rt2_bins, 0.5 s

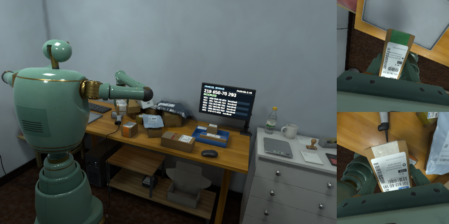R 395 -267 229, -1 0 -100, 52 -85 0, 80. L 398 275 225, 0 0 -100, 1 -100 0, 52. Base. Camera -1022 -890 786, 91 17 -37, 20 -98 6

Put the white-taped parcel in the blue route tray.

0 128 128 128 128 128 128 104 128 128 128 128 128 128 169 111 39 114
